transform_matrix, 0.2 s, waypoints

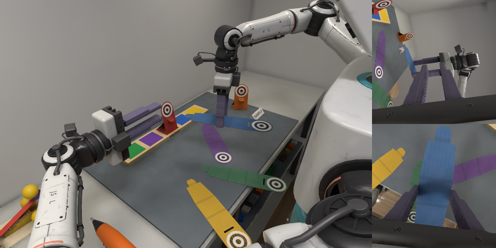R 448 -161 1003, 0 -1 -100, 39 -92 0, 69. L 520 68 1098, 0 -100 1, 0 1 100, 26. Base. Camera 102 443 1412, 54 -65 -53, -77 -64 -1
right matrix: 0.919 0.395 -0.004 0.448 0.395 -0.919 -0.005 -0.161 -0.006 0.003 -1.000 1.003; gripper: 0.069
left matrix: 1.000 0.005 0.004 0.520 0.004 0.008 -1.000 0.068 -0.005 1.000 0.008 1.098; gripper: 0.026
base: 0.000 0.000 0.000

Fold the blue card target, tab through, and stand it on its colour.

right matrix: 0.973 0.229 -0.002 0.450 0.229 -0.973 0.005 -0.109 -0.001 -0.005 -1.000 1.029; gripper: 0.063
left matrix: 1.000 0.005 0.004 0.520 0.004 0.009 -1.000 0.068 -0.005 1.000 0.009 1.098
